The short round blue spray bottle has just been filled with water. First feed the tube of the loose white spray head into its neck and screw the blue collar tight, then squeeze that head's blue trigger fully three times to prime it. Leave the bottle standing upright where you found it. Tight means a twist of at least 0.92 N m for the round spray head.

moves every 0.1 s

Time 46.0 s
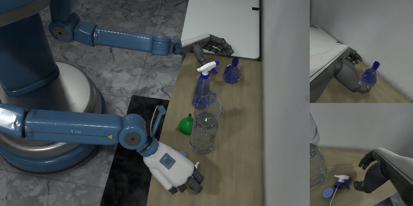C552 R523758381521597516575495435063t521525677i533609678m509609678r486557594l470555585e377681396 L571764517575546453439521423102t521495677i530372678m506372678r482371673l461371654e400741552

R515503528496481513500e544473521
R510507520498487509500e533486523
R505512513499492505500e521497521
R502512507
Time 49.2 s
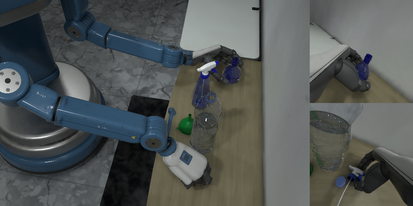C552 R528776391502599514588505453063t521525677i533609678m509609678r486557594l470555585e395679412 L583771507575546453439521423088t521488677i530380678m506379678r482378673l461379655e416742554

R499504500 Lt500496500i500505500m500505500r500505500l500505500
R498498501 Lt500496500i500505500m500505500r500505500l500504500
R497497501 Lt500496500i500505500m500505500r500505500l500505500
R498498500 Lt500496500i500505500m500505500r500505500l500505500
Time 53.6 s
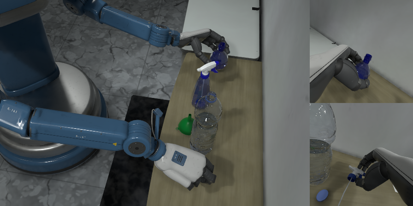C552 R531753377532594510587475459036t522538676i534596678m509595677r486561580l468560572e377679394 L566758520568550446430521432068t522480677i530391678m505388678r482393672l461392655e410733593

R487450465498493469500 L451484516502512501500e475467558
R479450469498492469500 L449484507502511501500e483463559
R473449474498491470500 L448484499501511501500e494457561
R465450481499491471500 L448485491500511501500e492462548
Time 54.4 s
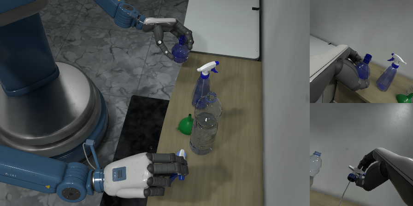C552 R508709360587546519549414483036t521538676i534596678m509595677r486561580l468560572e342668372 L523746516550554432414521454069t521480677i530391678m506388678r482393672l461392655e396706629

R449462504499487479500 L454489469499509500500e495491508
R447464506499487480500 L456489465499508500500e506493508
R446466508499487481500 L458490463499508500500e506498503
R446468511498486482500 L460491461499508501500e499505494
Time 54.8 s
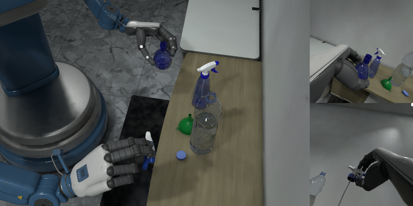C552 R487693364592522532525404492036t521538676i534596678m509595677r486561580l468560572e328666368 L505743502543553427410521463069t520480677i530391678m506388678r482393672l461392655e394704630

R445471513498486483500 L461492460499507501500e505509494
R444472514499486483500t503516497 L463491459499507500500e517510496
R444474515499485483500 L464492458498507500500e515514491
R446477516498486484500 L467494456498507500500t501480497r501503500e510519482
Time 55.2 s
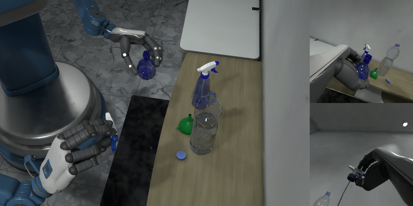C552 R464681371588502547503400498036t522538676i534596678m509595677r486561580l468560572e316665366 L488739485537553423407521470069t520480677i530391678m506388678r482393672l461392655e396709626

R449481516498487486500 L469495454498506500500e515522478
R457488514499488488500 L471495452499506500500e523524476
R467493511499490491500 L471496452499506500500e519525472
R480499507500493494500 L472496452499506500500e526526471
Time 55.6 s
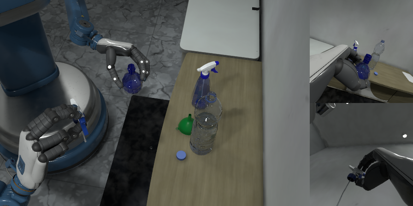C552 R445675377580490559487401501036t523538677i534596678m509595677r486561580l468560572e309664366 L475738465532552420405521476069t521480677i530391678m506388678r482393673l461392655e400719615

R490502504500496496500 L472496452498506500500e523525468
R497503503500497498500 L474497451498506500500e524525464
Rt501516496 L475497450499505500500e525525461
L477497450499505500500e531524457
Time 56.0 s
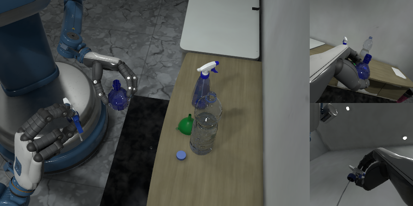C552 R442675378577487562484401500036t522538677i534596678m509595677r486561580l468560572e310666367 L463737445527550418404521481069t521480677i530391678m506388678r482393673l461392655e407729600

L479498449498505500500e533522455
L482499448498505500500e539521452
L483500447499505500500e541518448
L483500447499505500500e538514446
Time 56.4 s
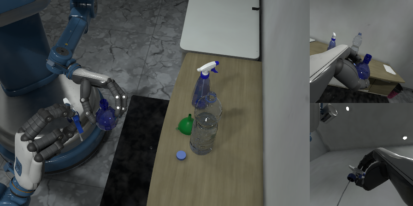C552 R442675378577487562484401500036t522538677i534596678m509595677r486561580l468560572e310666367 L454737422523548415403521485069t521480677i530391678m506388678r482393673l461392655e420738580

L482499448499505501500t502480498e537510445
L483499448499505501500e536507443
L484499449499504500500e531504443
L485499453500504500500e516502450
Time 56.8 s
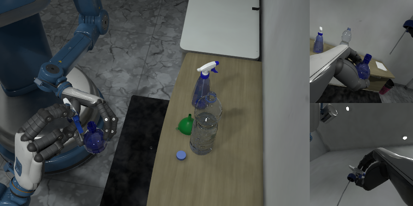C552 R442675378577487562484401500036t522538677i534596678m509595677r486561580l468560572e310666367 L446737400519546413403521490068t522480677i530391678m506388678r483393673l461392655e433741556

L486499460500504500500e502500460
L490499471e497500472
L494499482
L497498492
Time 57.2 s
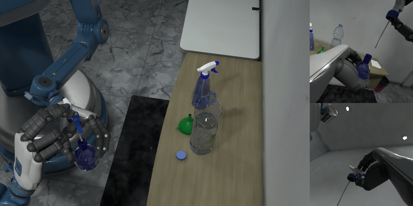C552 R442675378577487562484401500036t522538677i534596678m509595677r486561580l468560572e310665367 L441737386517546413403521493068t522480677i530391678m506388678r483393673l461392655e432742543

hold
L500498501499501500500
hold
hold
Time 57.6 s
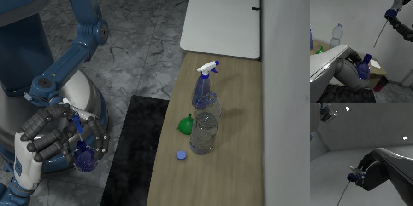C552 R442675378577487562484401500036t522538677i534596678m509595677r486561580l468560572e310665367 L441737386516546412402521493068t522480677i530391678m506388678r483393673l461392655e432742543

hold
hold
hold
R501499503t500516496m500493498 L501499502
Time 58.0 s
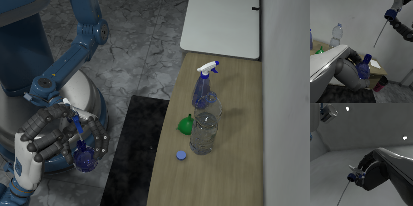C552 R442675378577487562484401500036t522538677i534596678m509595677r486561580l468560572e310665367 L441737386516546412402521493068t522480677i530391678m506388678r483393673l461392655e432742543

hold
hold
hold
R499502502
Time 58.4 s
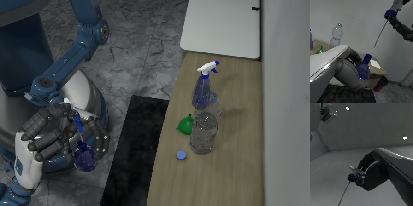C552 R443675379577487562484401500036t521538676i534595678m509595677r486561580l468560572e310666367 L441737386516546412402521493068t522480677i530391678m506388678r483393673l461392655e432742543

R498506504
R497511506
R496514506501500501500
R497517505
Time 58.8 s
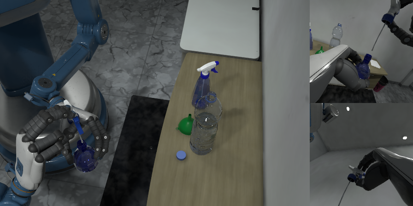C552 R441680380577487562484401500036t521538676i534595678m509595677r486561580l468560572e310668368 L441737386516546412402521493068t522480677i530391678m506388678r483393673l461392655e432742543

R498519503
R501521501
R502524499
R502527499
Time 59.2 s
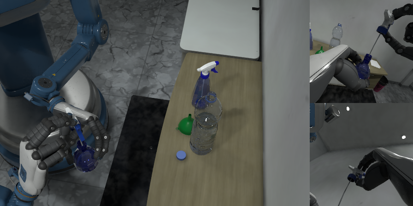C552 R441689380577487562484401499036t521538676i534595678m509595677r486561580l468560572e312673370 L441737386516546412402521493068t522480677i530391678m506388678r483393673l461392655e432742543

R502529499
R502531500e519516509
R502530501e519515509
R501524502e515513508
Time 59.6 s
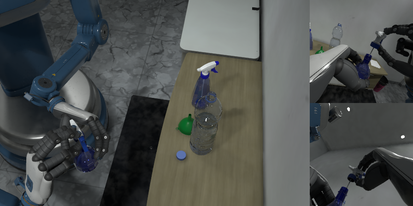C552 R442702379577487562484401499036t521538676i534595678m509595677r486561580l468560572e319680373 L441737386516546412402521493068t522480677i530391678m506388678r483393673l461392655e432742543

R500517502
R500508502t502516496
Lt501479497i500511499m500508499r500503499l500502500
hold
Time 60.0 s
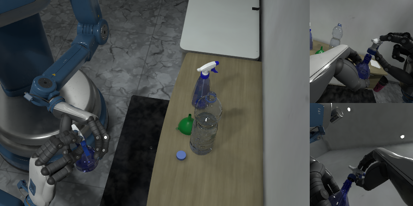C552 R442707380577487562484401499036t521538676i534595678m509595677r486561580l468560572e321683375 L441737386516546412402521493068t522480677i530391678m506388678r482393673l461392655e432742543

hold
R500499502498500500500
R500500503496500500500
R500501503495500501500
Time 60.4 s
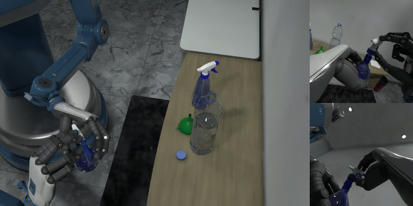C552 R442708380577489562484401502036t522538676i534595678m509595677r486561580l468560572e321682374 L441737386516546412402521493068t522480677i530392678m506389678r482394672l461394655e432742543

R500502503
R499503502
R500504502
R500504501
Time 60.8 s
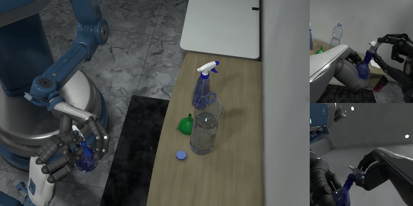C552 R441710380577491563485401504036t522538676i534595678m509595677r486561580l468560572e321682374 L441737386516546412402521493068t522480677i530392678m506389678r482394672l461394655e432742543

R500504501
R500504501
R500504502
R500504501
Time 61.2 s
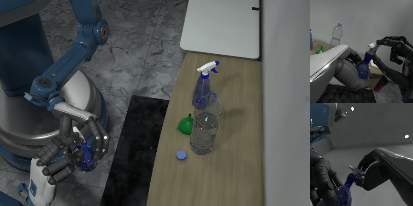C552 R441712380577491563485401504036t522538676i534596678m509595677r486561580l468560572e322683375 L441737386516546412402521493068t522480677i530392678m506389678r482394672l461394655e432742543

R500499501 L500499501
R500497502
R500497502
hold
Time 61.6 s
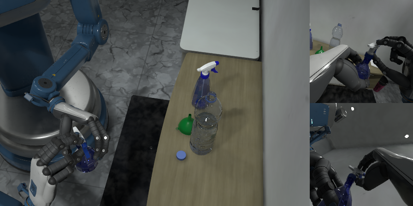C552 R441712380577491563485401504036t522539676i534596678m509595678r486561580l468560572e322683375 L441737386516546412402521493068t522480677i530392678m505389678r482394672l461394655e432742543

hold
hold
Rt502515496
Rt501507499i499496499m500496499 Lt502466494i499517497m500511498r500503500l500501500
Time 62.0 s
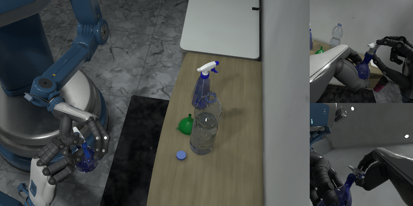C552 R441712380577491563485401504036t522539676i534596678m509595678r486561580l468560572e322683375 L441737386516546412402521493068t522480677i530392678m505389678r482394672l461394655e432742543

Rt499500500i500501500m500500501 Lt502459491i499521496m501513497r500504499
Rt500499500m500501500 Lt502458491i499522496m501514497r500505499
Ri500501500
Ri500501500m500501500
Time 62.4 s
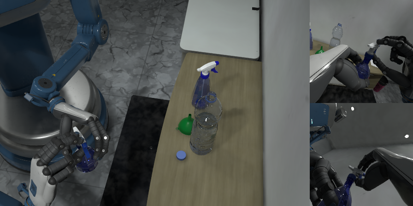C552 R441712380577491563485401504039t522537677i534597678m509596678r486561580l468560572e322683375 L441738386516546412402521493066t521479677i530393678m506389678r482394672l461394655e432742543

Rt500499500i500502500m500502500 Lt502459490
Rt500496500i500503500m500504500
Ri500502500
Rt500496500
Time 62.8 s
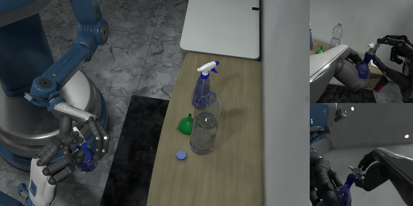C552 R441712380577491563485401504044t522535676i534600678m509600678r486561580l468560572e322683375 L441738386516546412402521493066t521478677i530393678m506389678r482394672l461394655e432742543

Rt500496500
hold
hold
R498499499
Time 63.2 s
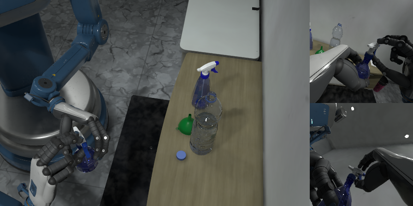C552 R441712380577491563485401504047t521532676i534600678m509600678r486561580l468560572e322683375 L441737386516546412402521493066t521478677i530393678m506389678r482394672l461394655e432742543

R495499497t501500500
R491500494499501500500t501501500r500500501l500500501
R487500491t499500500i500499500r500496507l501497508
R485499490497505500500t499503500i500496500m500496500r500496514l501496513 L502499500500502499500
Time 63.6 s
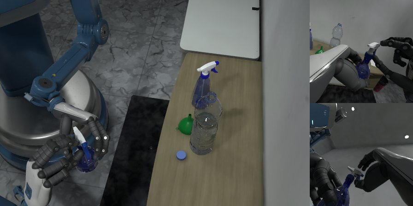C552 R438712378578492562485401505047t522532676i534600678m509600678r486560582l469559575e320683375 L441737386516546412402521493066t521478677i530393678m506389678r482394672l461394655e432742543

R485499491494512501500t499504500i500495500m500495500l502497510 L505501498501504497500
R487498496490520503500 L508504496501506494500
R490496501485528504500t500499500i500499500m499500500e436482494 L511506495501509492500
R494495505481532505500t501509499i499495499m499495499r500500499l500500499 L514507493501512491500
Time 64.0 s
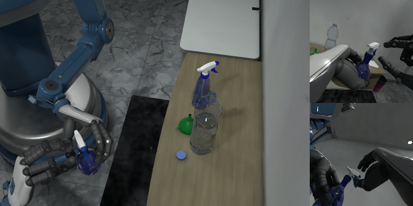C552 R434713374592502540493403521039t521535676i534595678m509596678r486557594l470556585e299678373 L444739383512546412404529502066t521478677i530393678m506389678r482394672l461394655e440741544

R498495508478533508500t500502500i499500500m500499500r500500501l500499500 L516509492501514490500
R500495509476532510500t500505499i500498499m500497499r500500499l500500499 L517509491501514489500
R501495509475529512500t500498501i501502501m500502501r500500501l500500501 L517509491501514489500e544486502
R501496508475525513500t500498501 L516508491501514489500e542485500
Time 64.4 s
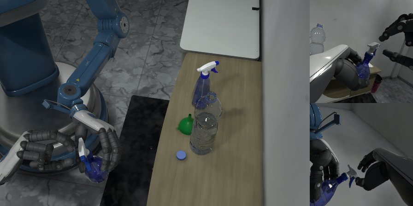C552 R435712374597521491523416549032t521540676i534593678m509593677r486557593l470555584e273672377 L449744379501546411412543521066t521478677i530393678m506389678r482394672l461394655e457736546

R501496508477519513500 L514507493501512491500e535487500
R501496507479513513500 L512506494501510493500e527489499
R501496506481510513500 L510505495501509493500e522490498
R502496505482508513500 L510504495501508493500e520490498
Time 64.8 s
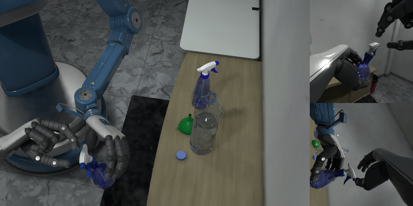C552 R435712374586532461550441563036t521538677i534595679m509595678r486557594l469555585e263673382 L454747375493547412422553534066t521478677i530393678m506389678r482394672l461394655e469731546

R503497506481506515500 L509503495501507494500e518491496
R503497507480504517500 L509504495501507495500e517491496
R503498507479503518500e507529515 L508503496500507495500e515491496
R503497504476500522500e517510498 L507503497500506495500e513492497
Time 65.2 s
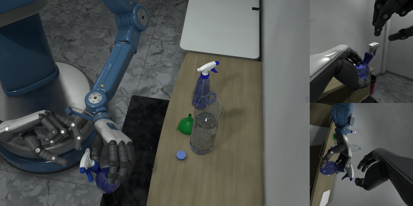C552 R436712376575539446565475572036t521538677i534595679m509595678r486557594l469555585e262685390 L457749373488549413431559542066t521478677i530393678m506389678r482394672l461394655e476727545

R504495502472497526500e528490479 L506502498501505496500e510494497
R504496503474493527500 L504501499501503497500e506497497
R502496502479491524500
R501497502483490522500
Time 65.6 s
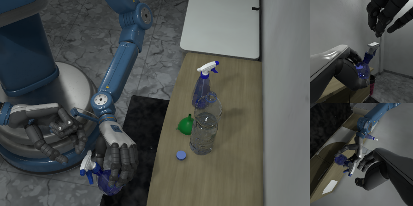C552 R437711375565541436559526576036t521538677i534595679m508595678r486557594l469555585e273678380 L459750372486550415436562546066t521478677i530393678m506389678r482394672l461394655e479726544

R501497502484487522500 L500498501
R502497502484484523500
R503497501484481525500 Lt501459491r501505500
R503497501484477528500
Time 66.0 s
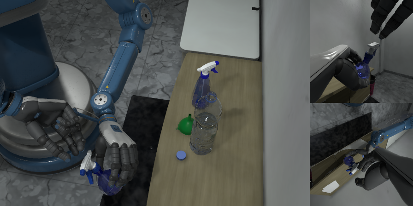C552 R437711375565546439527561575036t521538677i534595679m508595678r486557594l469555585e286665370 L459750372487550414436562546066t521478677i530393678m506389678r482394672l461394655e479726544

R503496500484472530500
R503495499486469530500
R504495498488467530500
R505494498490466530500
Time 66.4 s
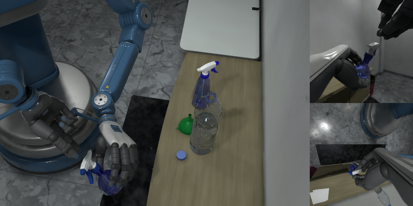C552 R438711375566561457467575557036t521538677i534595679m508595678r486557594l469555585e305649362 L459750372487550414436562546066t521478677i530393678m506389678r482394673l461394655e479726544

R506495498493465530500
R507497499495467528500
R508501499496470525500
R509505499496476520500
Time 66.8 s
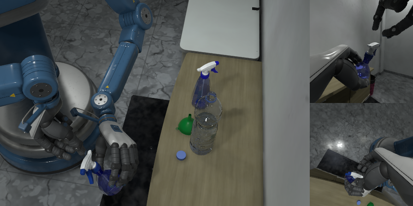C552 R439711375554582482420557522036t521538677i534595679m508595678r486557594l469555585e326639361 L459750372487550414436562546066t521478677i530393678m506389678r482394673l461394655e479726545

R509507500497483514500
R507508500498492508500
R505508500499497503500 Lt501459490r501506499
R503505501
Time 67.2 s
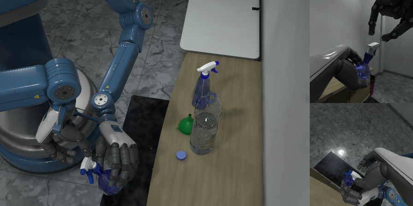C552 R442715375544589488411545506036t521538677i534595679m508595678r486557594l469555585e337637362 L459750372487550414436562546066t521478677i530393678m506389678r482394673l461394655e479726545

hold
R500499501500501500500
hold
hold
